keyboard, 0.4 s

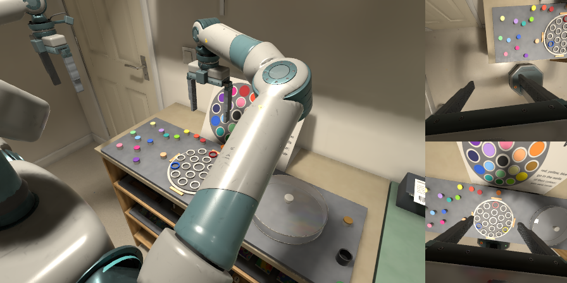R -16 416 712, 0 100 0, 81 0 -58, 128. L -521 341 790, 3 100 -1, 85 -3 -52, 128. Base. Camera 664, -1 61 80, 100 1 0

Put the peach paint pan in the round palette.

L> a27 f32 s3 k2 q4 l2
